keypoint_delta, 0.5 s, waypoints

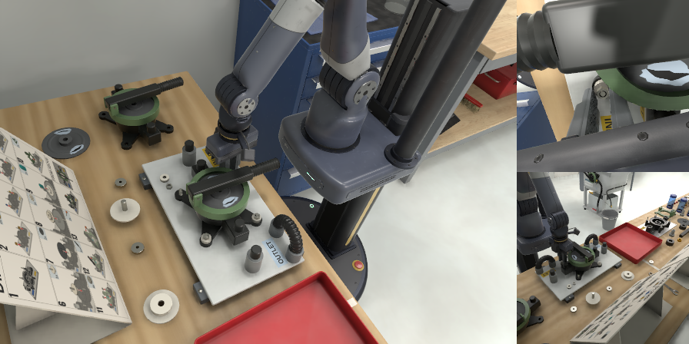R 22 706 637, 1 100 0, -77 0 -64, 17. Base. Camera 740, 10 74 67, 99 -13 0

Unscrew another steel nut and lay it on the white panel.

R500501501498500468500500529
